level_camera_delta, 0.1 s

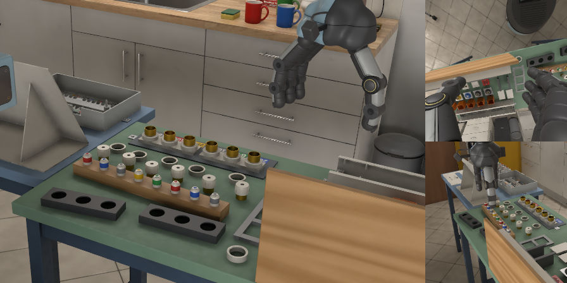R 206 348 906, 0 100 0, -76 0 65, 127, tips 0 -77 176, 30 73 178, 0 73 178, -30 73 178. Camera 742, 2 43 90, 100 -5 0

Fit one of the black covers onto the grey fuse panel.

R458525525501511501484t500507500i500489500m500489500r500489500
